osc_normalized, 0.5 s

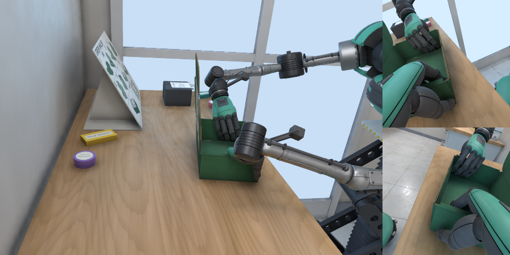R 519 -37 24, -37 15 -92, 2 99 16, 6, tips 16 34 124, 20 55 125, 4 56 125, -13 56 122, -29 57 110. L 496 194 30, -32 -21 -92, -15 97 -17, 15, tips 15 -38 124, 19 -66 125, 4 -69 125, -13 -68 121, -27 -82 108. Base. Camera 686 891 454, -2 -91 -41, -100 -2 8

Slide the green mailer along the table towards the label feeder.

[0.039, 0.009, 0.093, -0.008, -0.142, -0.013, 1.00, 0.000, 0.000, 0.000, 0.000, 0.000, 0.000, 0.000, 0.000, 0.000, 0.000, 0.000, 0.000, -0.001, -0.007, -0.005, 0.056, -0.002, 0.082, 0.037, -0.142, -0.019, 1.00, 0.000, 0.000, 0.000, 0.000, 0.000, 0.000, 0.000, 0.000, 0.000, 0.000, 0.000, 0.000, 0.000, 0.000, 0.000, 0.000, 0.000, 0.000]
